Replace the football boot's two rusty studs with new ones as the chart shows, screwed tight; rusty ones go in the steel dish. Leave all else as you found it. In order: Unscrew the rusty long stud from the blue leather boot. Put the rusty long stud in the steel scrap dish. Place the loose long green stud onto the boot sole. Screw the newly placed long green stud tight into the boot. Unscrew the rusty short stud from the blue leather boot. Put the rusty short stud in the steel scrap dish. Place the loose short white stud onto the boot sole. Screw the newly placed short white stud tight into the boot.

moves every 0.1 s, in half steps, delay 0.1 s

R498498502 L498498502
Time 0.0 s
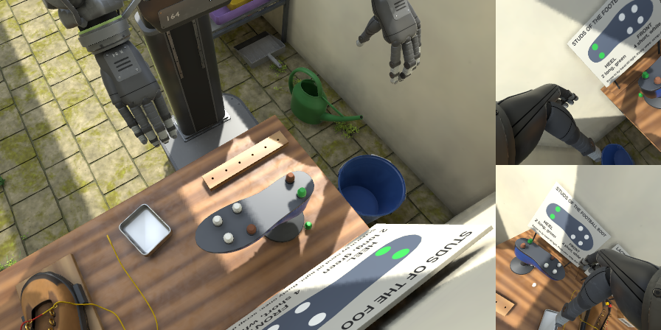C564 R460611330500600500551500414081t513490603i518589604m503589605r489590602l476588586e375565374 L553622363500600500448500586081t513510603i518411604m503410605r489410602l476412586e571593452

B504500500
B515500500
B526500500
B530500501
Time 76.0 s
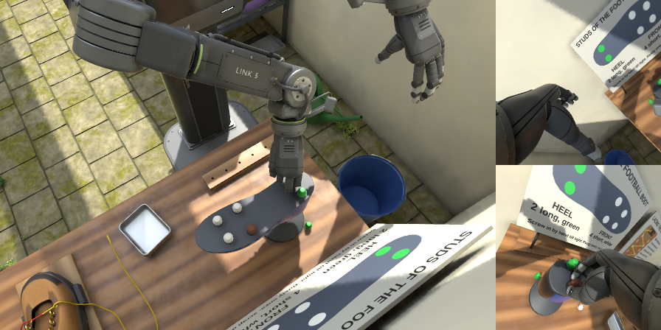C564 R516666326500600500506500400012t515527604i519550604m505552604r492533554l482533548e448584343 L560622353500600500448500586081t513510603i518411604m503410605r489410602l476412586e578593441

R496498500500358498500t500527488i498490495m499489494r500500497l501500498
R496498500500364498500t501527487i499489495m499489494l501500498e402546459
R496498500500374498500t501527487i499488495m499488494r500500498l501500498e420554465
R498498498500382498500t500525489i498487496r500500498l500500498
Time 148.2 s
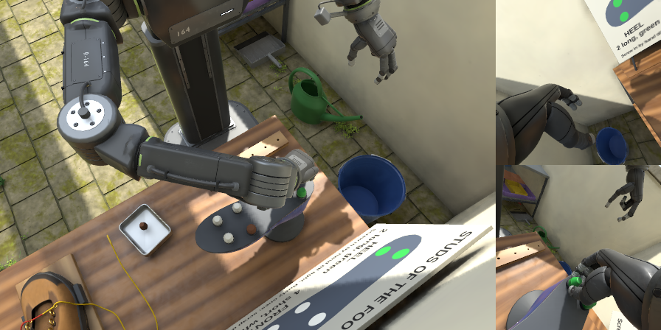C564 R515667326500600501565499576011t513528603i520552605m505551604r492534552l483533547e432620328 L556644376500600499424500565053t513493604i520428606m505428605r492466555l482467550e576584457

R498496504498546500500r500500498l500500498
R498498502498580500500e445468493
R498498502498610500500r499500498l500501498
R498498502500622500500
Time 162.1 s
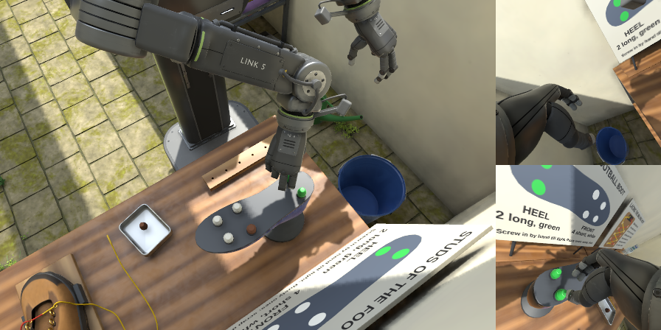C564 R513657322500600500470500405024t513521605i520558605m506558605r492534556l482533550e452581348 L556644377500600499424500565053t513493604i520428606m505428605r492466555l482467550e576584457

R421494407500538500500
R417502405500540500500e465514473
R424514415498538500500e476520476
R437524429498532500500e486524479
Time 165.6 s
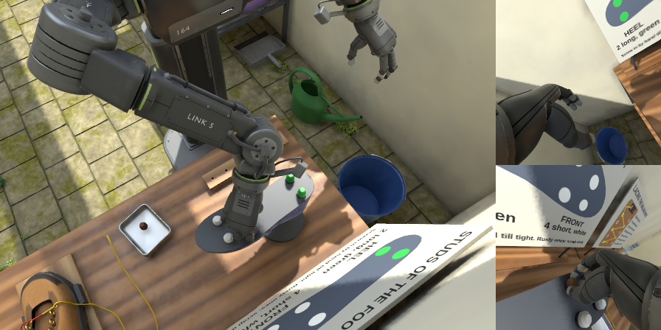C564 R494666299499600500471500404007t515527604i521551605m503541601r492534550l482534545e436586338 L556644377500600499424500565053t513493604i520428606m505428605r492466555l482467550e576584457

R498498496500450498500e437532474
R500498496500452498500t497527488i497481492l500501499e438536476
R500498496500452500500t496526488m501501501r500501499e440544475
R499498494500452500500
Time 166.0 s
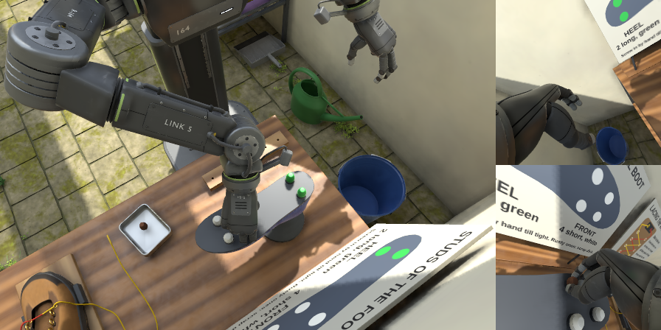C564 R494666299500600500499500400006t518528604i519553606m504540601r492535548l482535544e426590334 L555644377500600499424500565053t513493604i520428606m505428605r492466555l482467550e576584457

R499498494500450500500t493526488i499480491m501504502
R502498496500450498500
R502498496500450498500t491527487m501507503r499501499
R502498496500452498500t499527488i493481492m500504504e457532492
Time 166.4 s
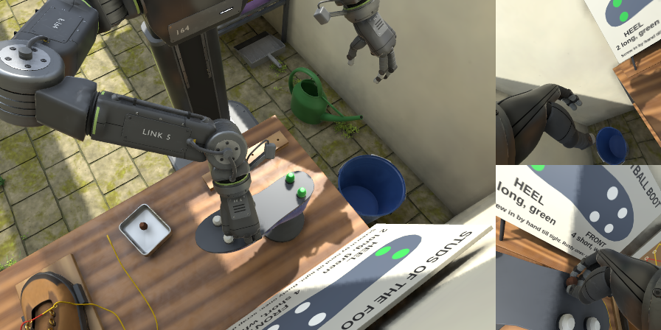C564 R494666299500600500527500404004t512528604i524551605m505539600r492535547l482535543e417595331 L555644377500600499424500565053t513493604i520428606m505428605r492466555l482467550e576584457

R502498502500452500500t509522491i493487496m499493497
R501496506500452500500t509511495m499486493
R497496508500450498500t503485507i499503502m501498499r500498509l501498507
R495496507500452498500t503484508
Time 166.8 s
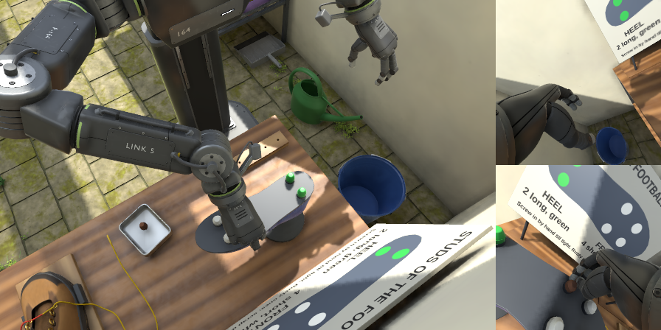C564 R495667297500600500553500415000t510547597i521546604m505550606r491536547l482535543e410599330 L556644376500600500424500565053t513493604i520428606m505428605r492466555l482467550e576584457

R497498506500466498500i499502501
Rt503481508r500500502l500499502
Rt504478507i499498499
Rt505475507
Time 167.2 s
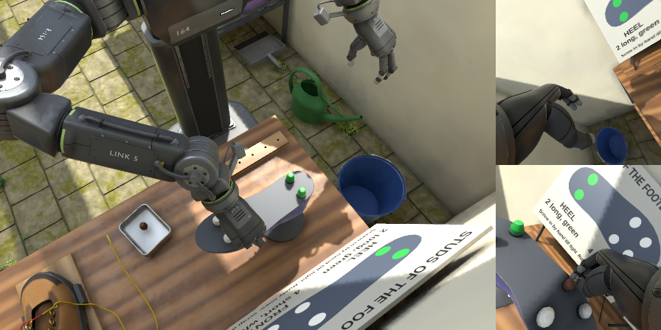C564 R494666297501600499570499428000t510545599i520550606m506551607r491534555l482533550e407600330 L555644376500600500424500565053t513493604i520428606m505428605r492466555l482467550e576584457

Rt506473507
Rt507470508i500498500
R495500511t508462507i500504500m499504499
R495492511t510454505i500509500m500508499
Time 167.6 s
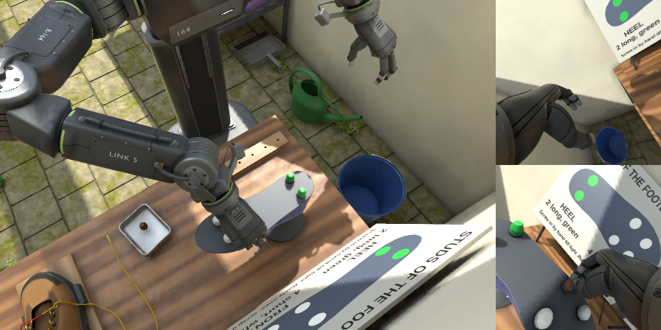C564 R495666296501600499570499429000t510543600i520548605m506549606r491534555l482532550e406600330 L556644376500600500424500565053t513493604i520428606m505428605r492466555l482467550e576584457

R497480512t511452502m500508499
R499464508t512467498
Rt497507499
R500496500t493521501
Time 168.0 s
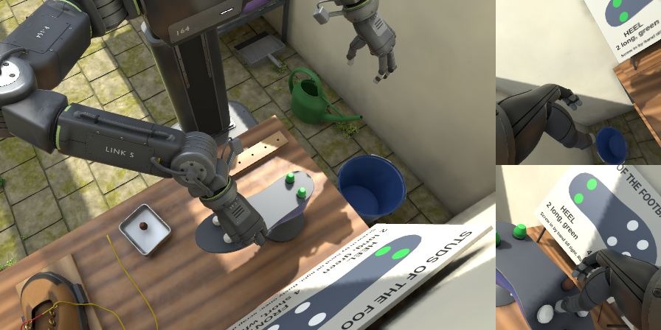C564 R494662298501600500570499429047t520497604i520557605m506557605r491534555l482532550e406599331 L555643377500600499424500565053t513493604i520428606m505428605r492466555l482467550e576584457

R500520500t493523501
R498528502t496513499e510506497
R498524502
R498518502
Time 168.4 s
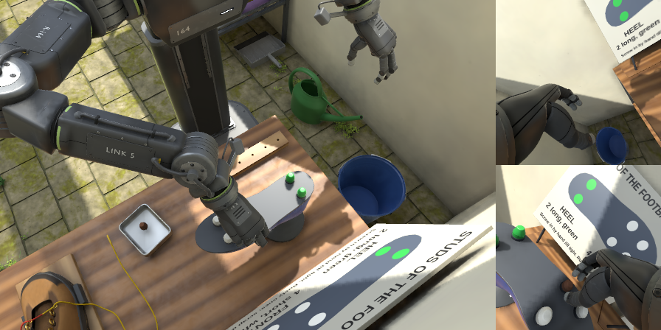C564 R494664298500600500570500429027t513518605i520557605m506558605r491534555l482532550e406600331 L555644376500600500424500565053t513493604i520428606m505428605r492466555l482467550e576584457

Rt500501500
R498506502
hold
R498500502
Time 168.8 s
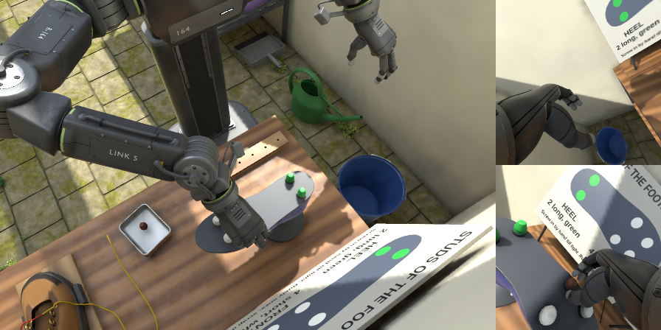C564 R494666298501600500570500429025t513521605i520557605m506558605r491534555l482532550e407600330 L555644377500600500424500565053t513493604i520428606m505428605r492466555l482467550e576584457

hold
hold
R498498504
R501498506
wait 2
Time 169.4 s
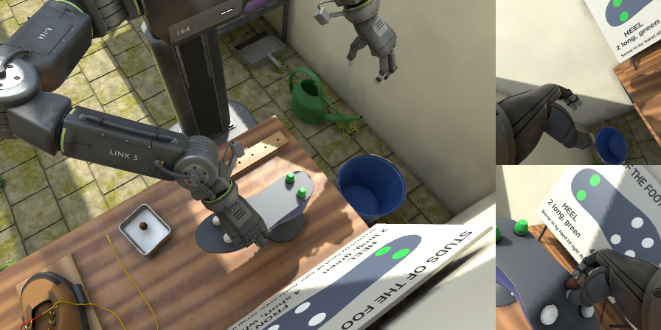C564 R494666298501600500570499429024t513521605i520557605m506558605r491534555l482532550e407600330 L555644377500600500424500565053t513493604i520428606m505428605r492466555l482467550e576584457

hold
Rt500505500i500494500m500495500
hold
Rt500505500i500494500m500495500
Rt500505500i500494500m500495500
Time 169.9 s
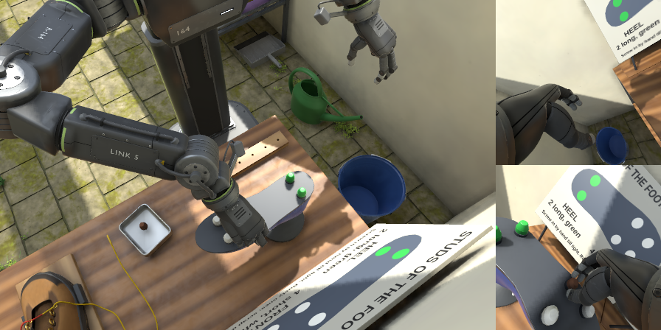C564 R495666298501600500570499429020t513523605i520555606m506556605r491534555l482532550e407600330 L555644377500600500424500565053t513493604i520428606m505428605r492466555l482467550e576584457

Rt500500499i500499500m500495500
Rm500495500
Rt500503499i499496499m500499500
Rt503526491i497484495m499490495r500500499l500501499
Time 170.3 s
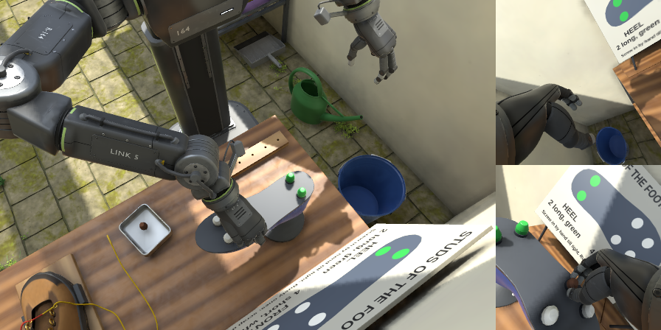C564 R495666298501600500570499429014t513524605i520552606m506550606r491534555l482532550e407600330 L555644377500600500424500565053t513493604i520428606m505428605r492466555l482467550e576584457

Rt506541478i496476489m498483489r500500497l501500498
Rt506542475i496475488m498481488
R498498502l501500498
Rm498480488r500500498l501500498
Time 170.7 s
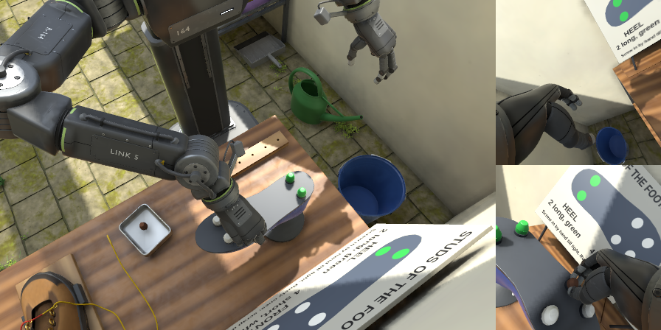C564 R495666298501600500570499429010t512527604i520551606m506549605r491534553l483533548e407600330 L555644377500600500424500565053t513493604i520428606m505428605r492466555l482467550e576584457

R498498502500498502500r500500498
R498498500500486500500r500500498l500500498
R498498500500474500500
R498498500500464500500m499480487r500500498l500500498
R498498500500460500500t507544470i495472485m499478485r500501498
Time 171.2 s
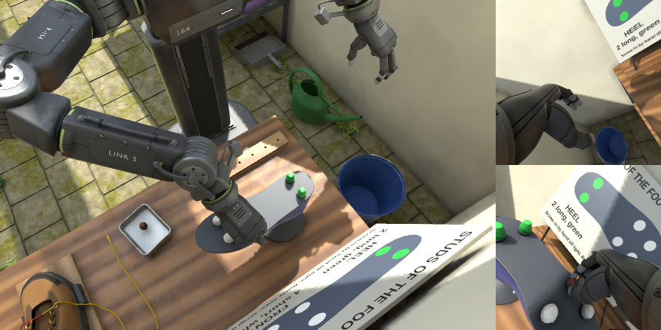C564 R495666298500600500573500432010t512527604i520551606m505549605r492534551l483533546e406601330 L556644377500600500424500565053t513493604i520428606m505428605r492466555l482467550e576584457

R500498502500458500500t508547464i494469482m499477483l500501498
R500498504500460500500m499480486r500501498
R501498508500472500500t514540469i493468481m499487491
Rt513537466m499481487r500501499l500501499
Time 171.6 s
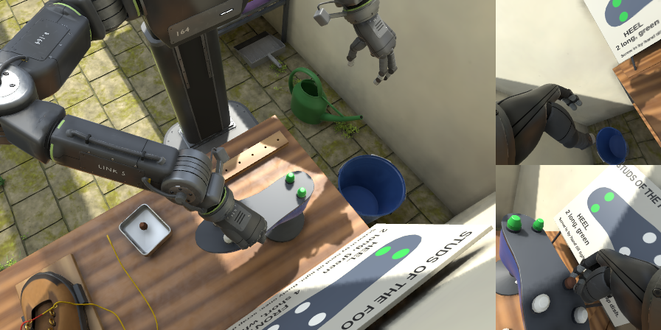C564 R494666297501600499588499453000t509539600i521550606m504543601r492534548l482534544e404603330 L555644376500600500424500565053t513493604i520428606m505428605r492466555l482467550e576584457

R499502512502494500500
Rt513539465i492467480m498478485r500501499
Rl500501500
Ri491466480
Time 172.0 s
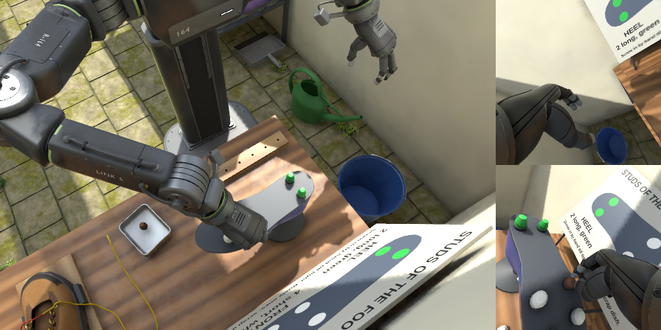C564 R494666297500600500591499458000t509540600i521550606m505544602r492535547l482534543e404604330 L555644376500600500424500565053t513493604i520428606m505428605r492466555l482467550e576584457

R501496512t512535470i492469482m499480486r500500501
R501488512t507519488i495482492m500493495r500500503l501499503
R501478512t504491503i498500498m500508501r500498507l501498505
R501466512t503480505i499507499m501514503l501498506e502482504
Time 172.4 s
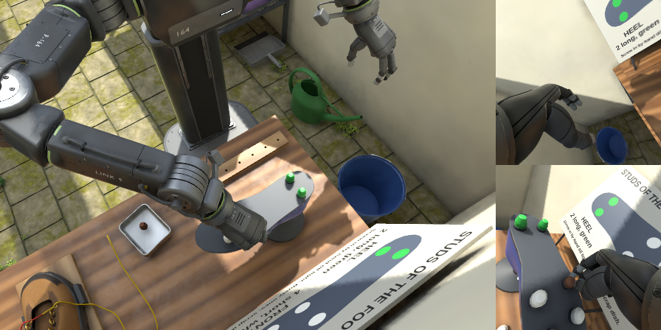C564 R494666297500600500591500458000t509540600i521551607m505544603r492536548l482535543e404604330 L555644376500600500424500565053t513493604i520428606m505428605r492466555l482467550e576584457

R499464512500520500500t504480504i501508499m500511502r500499503e507470505
R499478510500560502500t503483503i501508500r500500502l500500503
R500492504500596502500t501494500i500503500r500500502
R502498500500618500500t500499500l500500501
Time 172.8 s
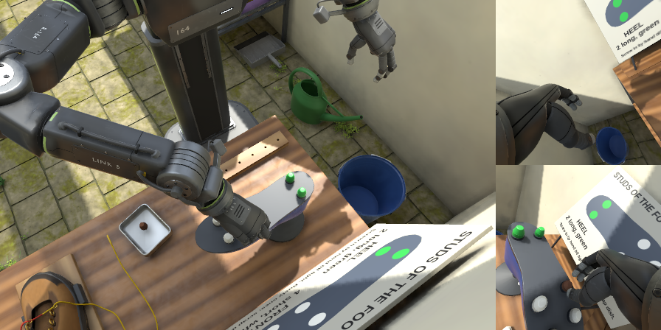C564 R494661299500600500588500453021t512523604i520557605m506556605r492534553l482533549e404600331 L555643377500600499424500565053t513493604i520428606m505428605r492466555l482467550e576584457

R504498500498626498500i500499500e577464505
R502496500496626498500
R500494502496616500500
R500496504496596502500e592478514
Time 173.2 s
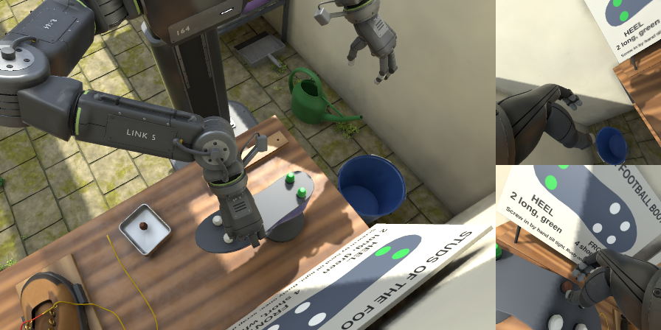C564 R495661298500600502531501405025t513520604i520558605m506557605r492534555l482533550e415594332 L556644376500600500424500565053t513493604i520428606m505428605r492466555l482467550e576584457

R500502504498568502500e576476517
R500512504498538502500
R498518502
R496522502
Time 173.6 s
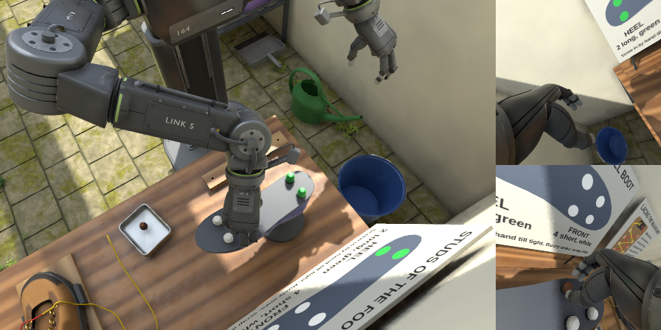C564 R495662299500600500486500401025t513520604i520558605m506557605r492534555l482533550e427590334 L556644377500600500424500565053t513493604i520428606m505428605r492466555l482467550e576584457

R496522500
R498518500
R498512500
hold
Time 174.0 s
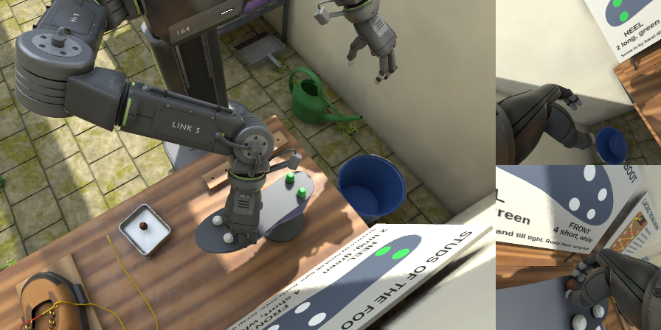C564 R495665299500600500484500401025t513520604i520558605m506557605r492534555l482533550e429592333 L555644377500600500424500565053t513493604i520428606m505428605r492466555l482467550e576584457

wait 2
R498500502
Rt500503500i500498500m500498500
R498500502t500505500i500496500m500495500
Ri500496500
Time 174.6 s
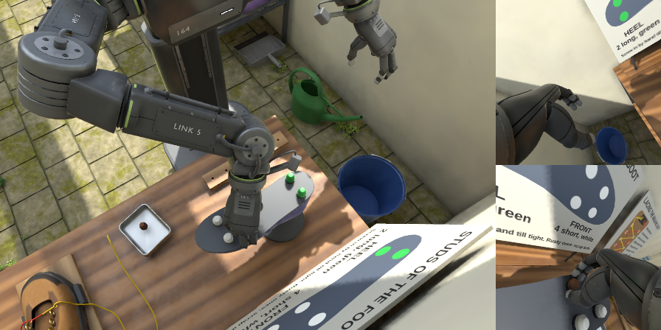C564 R495666299500600500484500401023t513522604i520557605m506556605r492534555l482533550e429592333 L556644377500600500424500565053t513493604i520428606m505428605r492466555l482467550e576584457

Rt500504500i500496500m500495500
Rt500504500i500495500m500495500
Rt499500500m500495500
R498500500500492500500m499500500
R498500502500454500500t502523491i498490496m499490495r500500499l500500499
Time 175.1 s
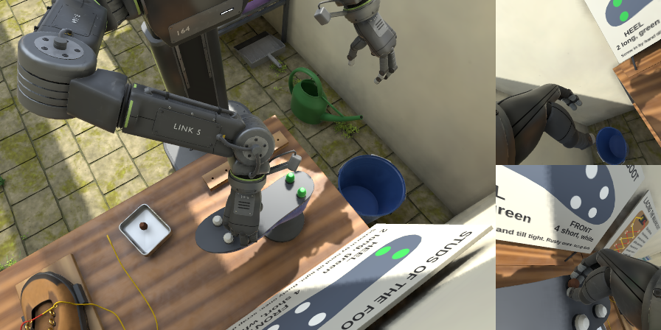C564 R495666299500600500484500401014t513525605i520552605m506551606r492534555l482533550e429592333 L556644377500600500424500565053t513493604i520428606m505428605r492466555l482467550e576584457

R498500502500410498500t506543475i496480491m498480488r500500497l500500498e418520485
R496498502500378498500t510551458i495473484m498474482e390538482
R496498500500364498500t506546465i494477487m499475484l501500498
R498498500500366498500t504546460i491476485m499473480r500500498l501500498
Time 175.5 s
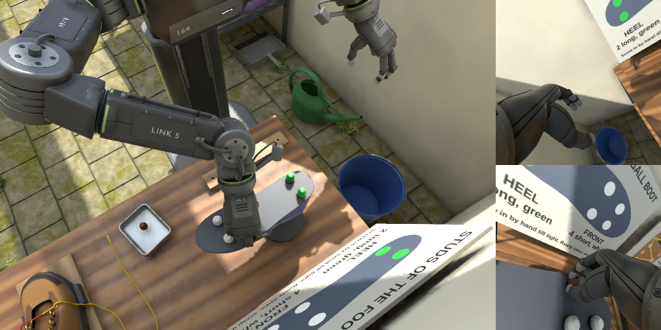C564 R494667299499600501525501403008t518529604i524548605m505550605r492534553l482533549e418595331 L555644377500600499424500565053t513493604i520428606m505428605r492466555l482467550e576584457

R500498500500372498500t500541467i492475486m501475482
R500498502500404498500t495511494i497488495m501490494r500500499l500500499
R497492508500446496500t496479511i503500501m500508504r500500501l500500501
Rt496478510i503502501m499512505
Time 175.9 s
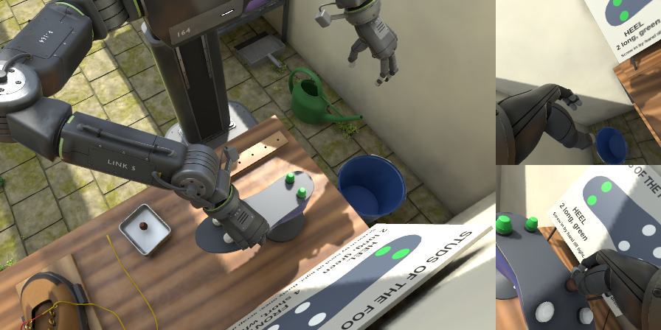C564 R495668297499600501584501446000t526552592i520549604m504539600r492534551l483533547e406601330 L556644375500600500424500565053t513493604i520428606m505428605r492466555l482467550e576584457

Ri502503500m500512504l500500501
R498502504t496484506m500507501
Rt497488503i501504500m500505500
Rt493487503i499505500m501507500r500500501l500500501
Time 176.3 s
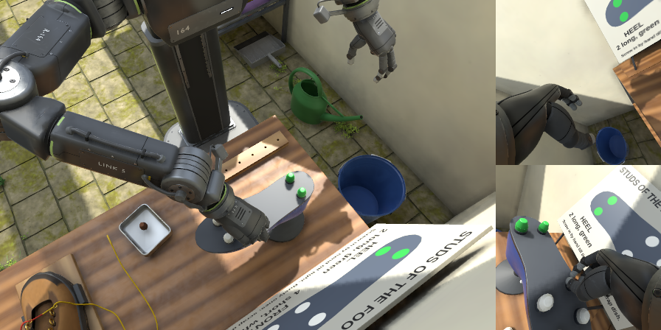C564 R495666299500600500589500454006t524533601i523552605m503552605r492534553l482533548e404602330 L555643377500600499424500565053t513493604i520428606m505428605r492466555l482467550e576584457

Rt489487502i498505500m501505500r500500502
Rt489491502l500500502
Rt494498501i498501501m501500501
Rt499502500r500500501
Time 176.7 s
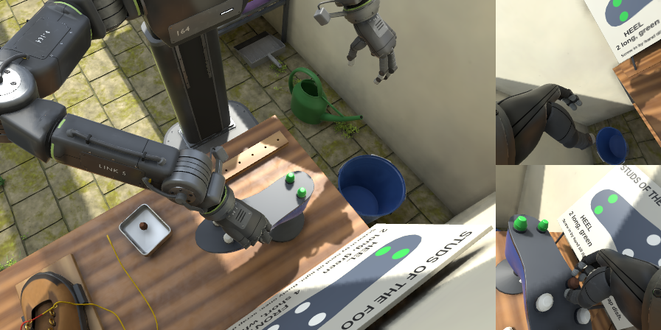C564 R494667298500600500588500453025t516520604i522557605m504558605r492534554l482533549e404603330 L555644376500600500424500565053t513493604i520428606m505428605r492466555l482467550e576584457

Rm501500500
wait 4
R500498502t500502500i500496499m500498500
Rt500504500i500494499m500495500
Ri500494500
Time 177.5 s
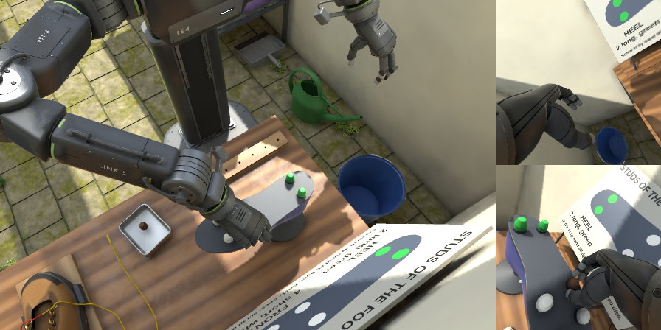C564 R495666298500600500588500453022t513522604i520556605m505557605r492534555l482533550e404602330 L555644377500600500424500565053t513493604i520428606m505428605r492466555l482467550e576584457

Rt499504500i500496500m500495500
Rt499503500i500501500m500495500
Rt500499500m500495500
Rm500497500
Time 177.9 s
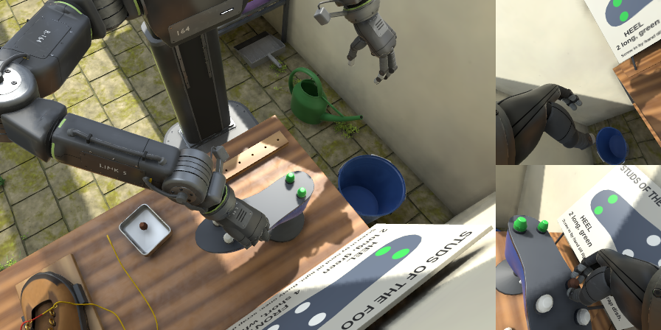C564 R495666298500600500588500453015t513525605i520553605m505551605r492534555l482533550e405602330 L555644377500600500424500565053t513493604i520428606m505428605r492466555l482467550e576584457

Rt502522492i498488496m499490495r500500499l500500499
Rt505538480i497479492m499482489r500500498l500500498
Rt504531485i497483494m499485491l501500498
Rt504531484i496484493r500500497l501500498
Rt506534480i493482492m501485491l501500498
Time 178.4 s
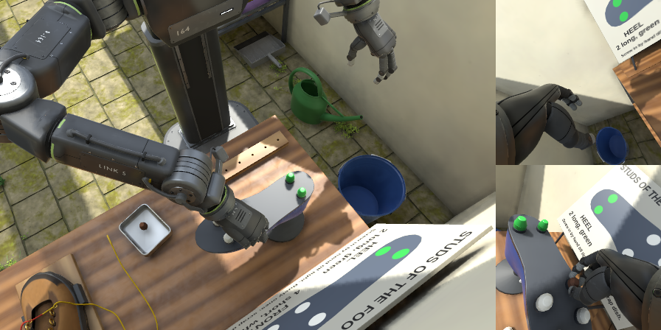C564 R494667298500600500588500453008t512528603i524549605m503548604r492534553l482533548e404603330 L555644376500600500424500565053t513493604i520428606m505428605r492466555l482467550e576584457

Rt506538476i494477489m500482489r500500498l500500498
Rt508542470i494473486m500480487r500500498l500500498
Rt509545465i497470483m500478485r500500498l500500498
Rt509546462i495469482m499477484r500500498
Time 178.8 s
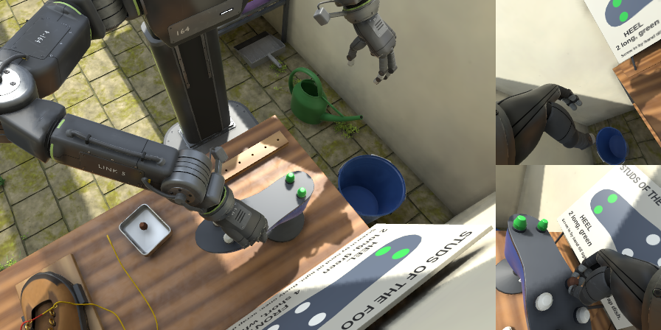C564 R494667298500600500588500453009t513529603i520552605m504548604r492533551l482533546e404603330 L555644376500600500424500565053t513493604i520428606m505428605r492466555l482467550e576584457

Rr500501498l500501498
hold
R503498506
R503498506500492500500
R503498508500480500500i494469481r499501499l500501499
R503498508500470500500
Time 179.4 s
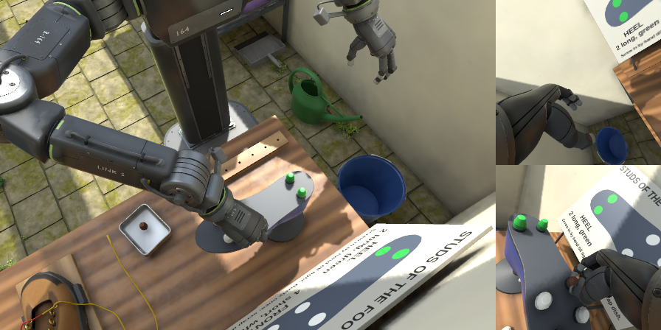C564 R494667298501600500589499455007t511530603i521552605m504547604r492534548l482534544e404603330 L555644376500600500424500565053t513493604i520428606m505428605r492466555l482467550e576584457

R505498508500464500500
R503498508500468500500
R503498510500478500500m499480486r500501499
Rt515543464i493464478m499482487
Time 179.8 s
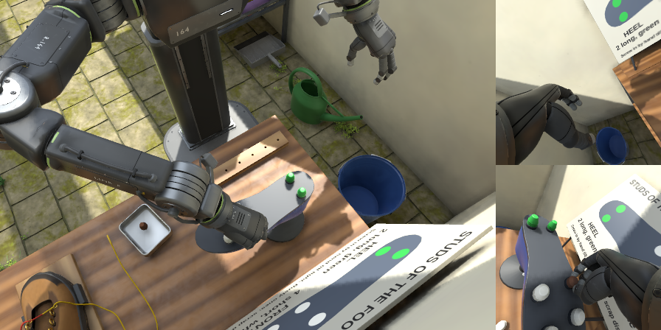C564 R495666297501600499596499472000t507536600i520551605m505542601r491535547l482535543e403606330 L555644376500600500424500565053t513493604i520428606m505428605r492466555l482467550e576584457

Rt514536468i494469482
Rt509524478i495474484m498472480
R486496505t506517485i494477486m498477484
R486494503t505515487m499477484
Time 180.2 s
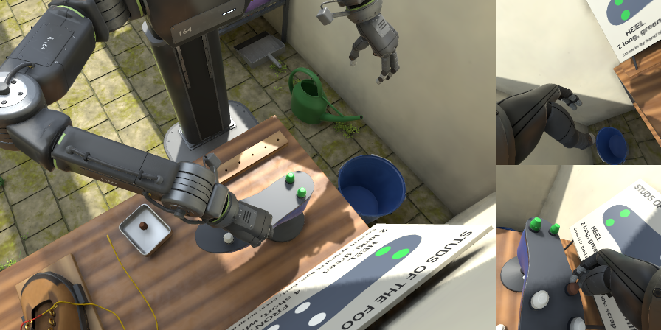C564 R497667298501600499597499475000t514558590i520542602m504543603r492536547l482535543e404607329 L557644377500600500424500564053t513493604i520428606m505428605r492466555l482467550e576584457

R486488503t503504497i496487493m500487491r500499501l500500501
R486480505t499477511i499506500m501507499r500499503l501498505
R486464505t498456513i500522502m501522501r500498507l501498504
R488454505t498455513i499525502m501525502r500499505l501498506
